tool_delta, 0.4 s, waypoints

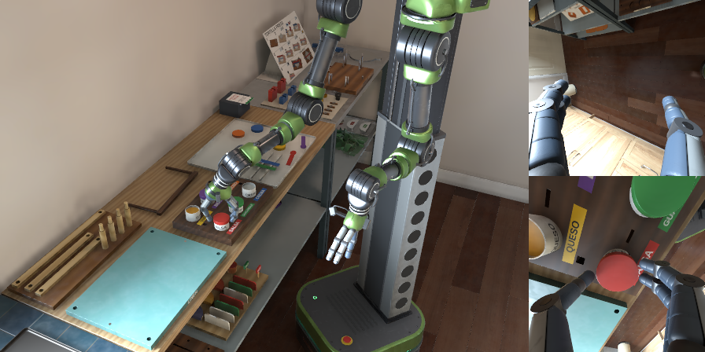R -152 1234 1563, 4 100 1, 100 -4 6, 62, tips 0 -40 145, 12 39 146, -12 39 146. L 229 1139 1259, -35 83 -43, 43 55 72, 126, tips 0 75 145, 12 -74 147, -12 -74 147. Base. Camera 1305, 0 56 83, 100 0 0

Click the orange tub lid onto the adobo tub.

R501500477500500500503t500499500i500501500m500501500 L501500500500500500500 B500500500
